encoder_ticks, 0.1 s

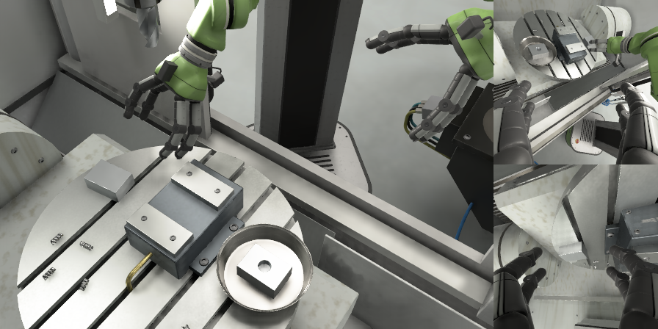R joints 18 -26 49 92 7 -104 -22, 457 -435 86, 29 -55 -78, 86 51 -4, 98, tips 18 -57 147, 18 57 146, -18 57 146, -18 -56 147. L joints -9 31 39 51 107 -144 110, 583 -68 254, -12 -71 -69, -91 -20 36, 126, tips 18 74 147, 18 -74 147, -18 -74 147, -18 74 147. Torso joints 789. Camera 1076 -372 742, -62 10 -78, 16 99 1
2253,1750,2611,3097,2125,868,1800,98,18,-57,147,18,57,146,-18,57,146,-18,-56,147,1943,2398,2486,2633,3267,412,3296,126,18,74,147,18,-74,147,-18,-74,147,-18,74,147,789

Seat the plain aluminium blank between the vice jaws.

2253,1750,2611,3097,2125,868,1800,98,18,-57,147,18,58,146,-18,57,146,-18,-57,146,1943,2398,2486,2633,3267,412,3296,126,18,74,147,18,-74,147,-18,-74,147,-18,74,147,789
